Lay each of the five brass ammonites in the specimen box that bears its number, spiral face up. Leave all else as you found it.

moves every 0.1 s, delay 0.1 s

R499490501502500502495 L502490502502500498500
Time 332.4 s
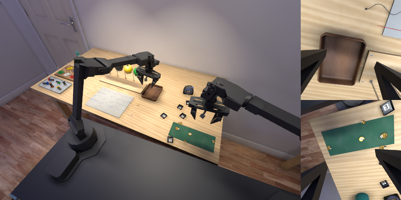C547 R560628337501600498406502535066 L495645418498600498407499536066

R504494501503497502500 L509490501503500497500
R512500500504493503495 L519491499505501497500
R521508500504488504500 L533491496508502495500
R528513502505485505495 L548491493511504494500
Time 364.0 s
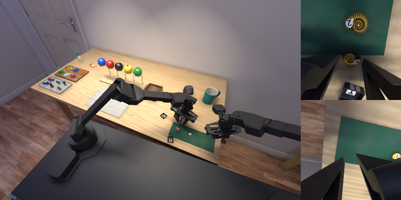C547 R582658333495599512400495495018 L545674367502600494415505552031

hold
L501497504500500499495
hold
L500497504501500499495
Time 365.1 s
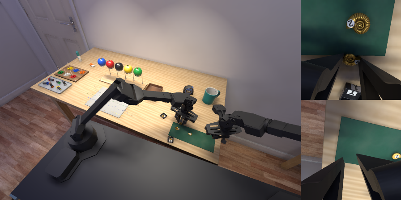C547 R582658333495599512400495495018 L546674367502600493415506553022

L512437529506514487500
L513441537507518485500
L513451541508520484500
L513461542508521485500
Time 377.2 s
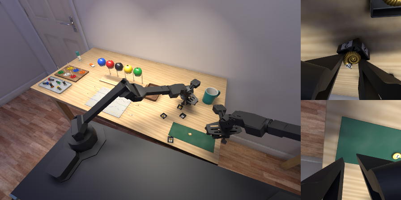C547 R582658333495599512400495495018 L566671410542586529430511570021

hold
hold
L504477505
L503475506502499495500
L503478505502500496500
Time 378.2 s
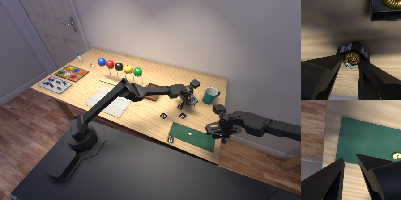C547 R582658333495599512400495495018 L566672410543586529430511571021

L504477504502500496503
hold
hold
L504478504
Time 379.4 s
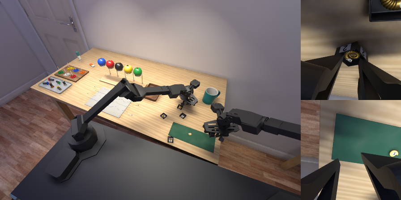C547 R578658335495599510400495498030 L566672410543586529430511570021

R440503534491508503500 L491439506501501496500
R444506532492508503500 L476430507501501497500
R456510526494507502500 L461436509500500498500
R468511519497505502500 L453447511500499499500
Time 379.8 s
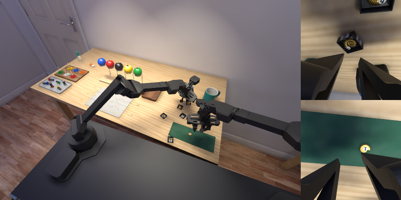C547 R562661345494600499400494508030 L561663410542587527431511572021

R480506512 L456459510
L466467508
L480472505502499497500
hold
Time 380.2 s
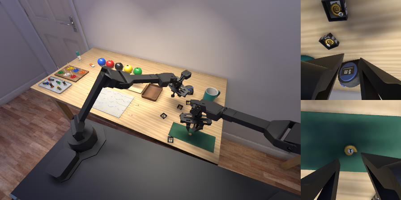C547 R557666348494600496401495511030 L547657412540588525430511571021

hold
hold
R495500501501500501500
R496509500
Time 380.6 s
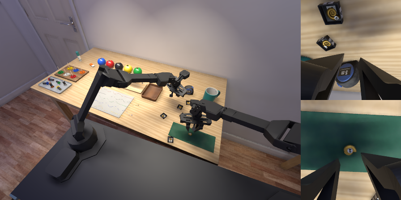C547 R557666348494600496401495511030 L546657412539589525430511570021

R497514500
R498515499
R498512499
R498509500
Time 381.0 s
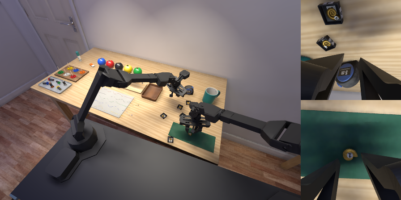C547 R557672348494600496401495512030 L546657412539589525430511570021

R497506500
R497504500
hold
R497500500501499501495
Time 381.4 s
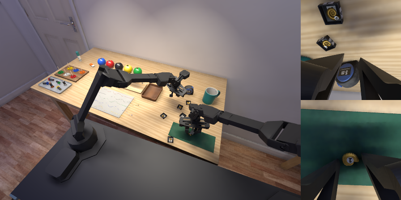C547 R557674348494600496401495512030 L546657412539589525430511570021

hold
R497500500501499501495
hold
R497500500500499501495
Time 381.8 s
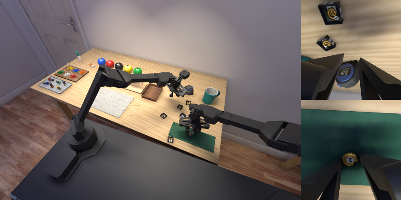C547 R557674348494600496401495512024 L546657412539589525430511570021

hold
R497500500500499501495
hold
hold
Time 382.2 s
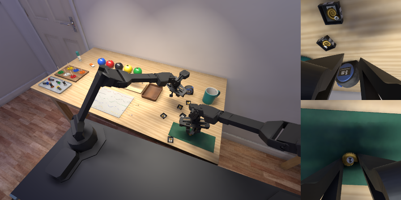C547 R557674348494600496401495511020 L546657412539589525430511570021

hold
R497484503502500503495 L503473494499504492507
R498469507503501505500 L503470484495509489500
R498463507503505510500 L503467477492512485500
R500459508503509516500 L503466475489512483500
R501462509502512520500 L503467474488511481500
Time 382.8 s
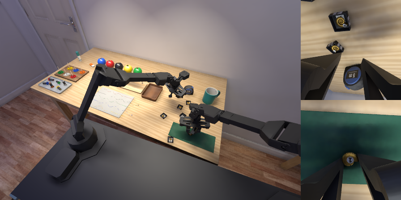C547 R557672348492600496401492512020 L546656407545588516437518576028

R502467509501514521500 L503468474487510481500
R501468509501514522500 L503468475486509480500
R499469508501514522500 L504469476486508479500
R499469508502514522500 L503469478486507478500
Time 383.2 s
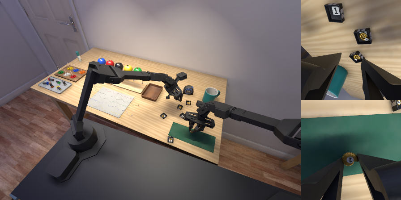C547 R558666349472596496407474526020 L546652397559580496453539579028

R499470508502514522500 L503470479487506477500
R499471508502514522500 L503476480486505478500
R500472509501514522500 L503482480486504478500
R500472509501515522500 L502483480486504478500
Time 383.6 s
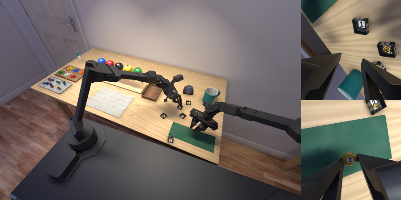C547 R557661350452588500419455538020 L546650389573565478471559575028

R500472509501515522500 L502484480486503478500
R500472509501515522500 L502485479487502478500
R501472509501515521500 L502485478488502477500
R501473509501515521500 L501486478489501476500
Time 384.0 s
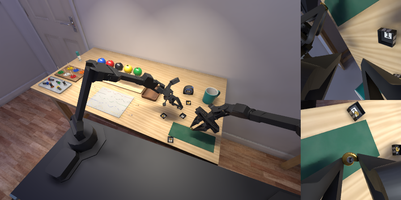C547 R557658351434575507437441550020 L547647381583543466490573567028

R501473510501515521500 L501487477490500476500
R501474509501515522500 L501487475490500476500
R501475508500515522500 L501487472492500476500
R500479506499514522500 L501487469493500476500
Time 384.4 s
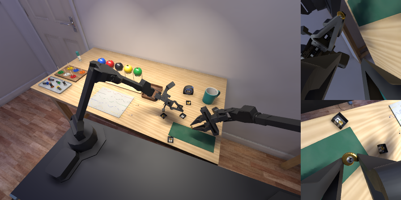C547 R557654352421558517461430560020 L547645374591515461512580559028

R499483505498514521500 L500487468494499476500
R499484505498514521500 L500488469495499478500
R500485506498515521500 L499489473497499481500
R500484506498515521500 L499491482498499487500
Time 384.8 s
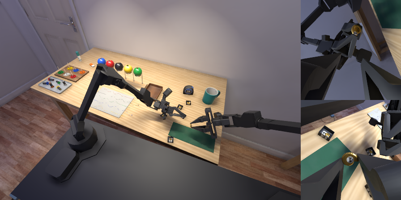C547 R556651353413541528486426565020 L546643364592490462531578554028

R500483506498514521500
R498482505499514520500 L500493497
R496482504499512519500 L500494499500500497500
R495484502500509514500
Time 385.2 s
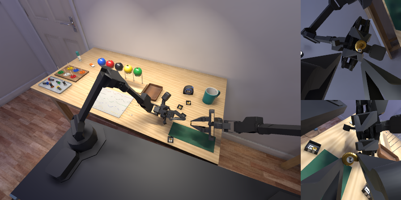C547 R557647355412523541512427568020 L546642361591483463536576553028

R496488501
L501494499
R499494500501500502505
hold
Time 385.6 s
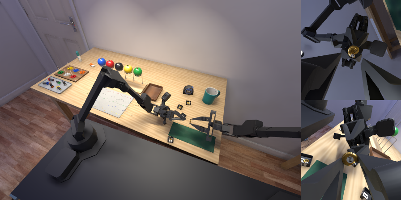C547 R556645355413516546523429567020 L546642361591483462536576553028

hold
L507492498501499498500
R499495500501500501500 L512490497500498497500
L515489495500498497500
L516489494500498497500
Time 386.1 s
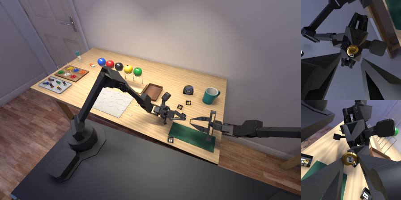C547 R556645355412516546523429567020 L547642361592483464536577553028

L515490494
L514491496
L513491496501499497500
L511490497
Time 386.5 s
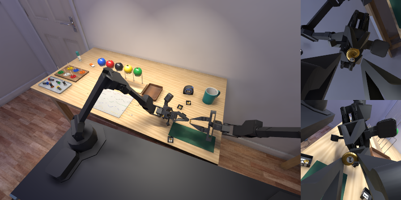C547 R556645355412516546523429567020 L551641359592482465535577553028

L509490497
L507490497
L506490498
L505490498
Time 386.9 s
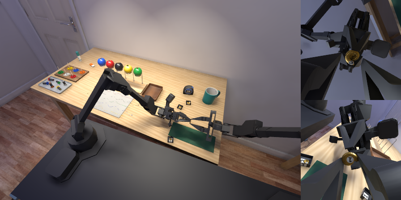C547 R556645355412516546523430567020 L553641358592482466535577554028

L504488499
L503487500
L502486500
hold
L502486500500500496500
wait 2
L502485497501498498500
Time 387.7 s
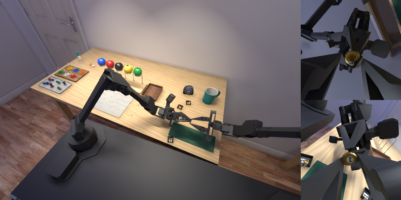C547 R556645355412516546523430567020 L553641358592482466535577554028

L501485495502497499500
L501485494502497499500
hold
hold
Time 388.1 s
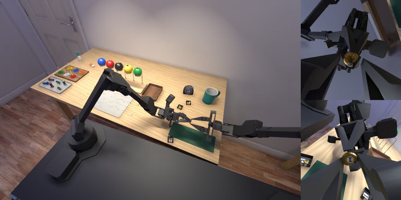C547 R556645355412516546523430567020 L553642358593484468532578554028

hold
L501482498502500496496
hold
L501482498502500496496
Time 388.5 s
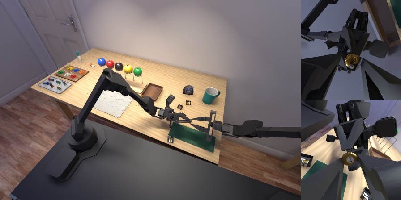C547 R556645355412516546523430567020 L553642358594484469531578555024

hold
L501482498501500496496
hold
L501482498501500496496
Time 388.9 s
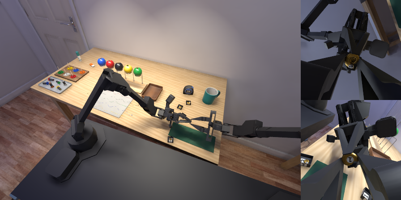C547 R556645355412516546523430567020 L553642358594484469531578555017

hold
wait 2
R499495500501500501510
hold
hold
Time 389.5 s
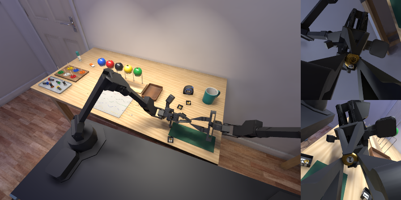C547 R556645355412516546523430567021 L553642358594484470531578555017

hold
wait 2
R507490498502500501500 L494483503502501497505
R513486496504500500500 L488484508502501498500
R516481498507498496500 L484486514501502504500
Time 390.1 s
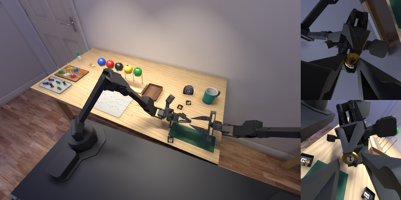C547 R557646354412516545522430568030 L553642357594485469531578555017

R514476503510496491500 L485487521499503511500
R510477503512493486500 L490487522500504516500
R505480502512492483500 L496485522502505518500
R501479501513491482500 L500485519504505518500
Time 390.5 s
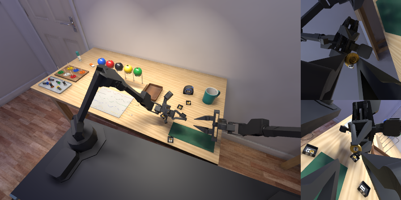C547 R561644353412524542510424564030 L548643362594498465521583551016

R499480500513490482500 L502484518506505518500
R498480500513490481500 L503485517507505518500
R498481500513490481500 L504486516508505518500
R498480499514490481500 L506486514509504518500
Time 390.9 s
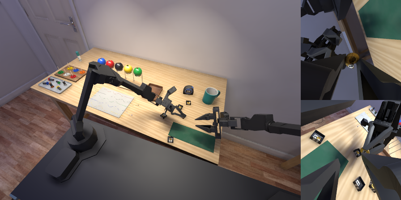C547 R561644352415539535487419557030 L548645366589522459503586551016

R497480499514490482500 L507488512510504518500
R497480498514490482500 L508493511511503519500
R496481498514490482500 L507498511511503519500
R495481498514490482500 L508498509512502519500
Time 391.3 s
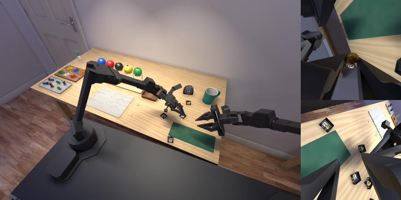C547 R562643350421553531464419547030 L548648370578546458483581556016

R494481498514490482500 L508498509512502519500
R493481498514490482500 L508499509513501519500
R492480498514490482500 L508501508513500520500
R491481499514490482500 L508501509513499519500
